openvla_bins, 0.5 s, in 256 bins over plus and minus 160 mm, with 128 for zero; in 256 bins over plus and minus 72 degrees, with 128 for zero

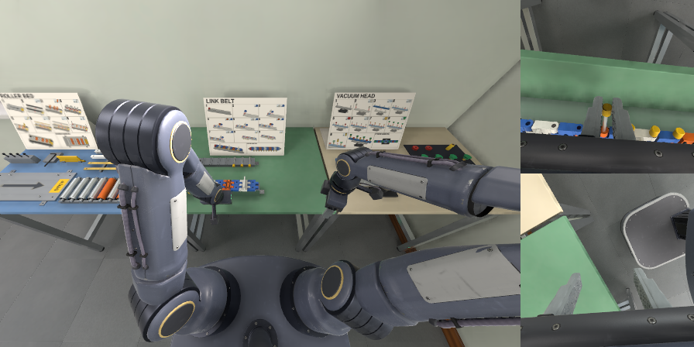R 233 110 604, 0 60 80, -37 74 -56, 67. L -165 120 758, -1 30 95, -100 1 -1, 12. Base. Head 0 53. Camera 740, 0 -60 -80

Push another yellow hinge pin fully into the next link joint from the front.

128 128 128 128 128 128 154 128 120 133 128 128 128 0 128 128 128 128 128
